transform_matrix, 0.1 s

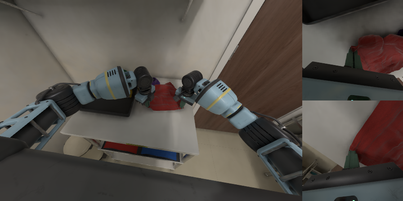R 580 -122 14, 0 0 -100, 53 85 0, 0. L 542 87 42, 6 -6 -100, 88 -47 8, 2. Base. Head 8 50. Camera 177 11 517, 64 9 -76, 15 -99 0
right matrix: -0.849 0.528 0.003 0.580 0.528 0.849 0.001 -0.122 -0.002 0.002 -1.000 0.014; gripper: 0.000
left matrix: 0.475 0.878 0.061 0.542 0.879 -0.472 -0.060 0.087 -0.024 0.082 -0.996 0.042; gripper: 0.002
base: 0.000 0.000 0.000
head: 0.146 0.867

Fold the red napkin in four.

right matrix: -0.844 0.536 0.004 0.577 0.536 0.844 -0.004 -0.123 -0.006 -0.001 -1.000 0.022
left matrix: 0.477 0.877 0.061 0.542 0.879 -0.473 -0.060 0.087 -0.023 0.082 -0.996 0.043; gripper: 0.000
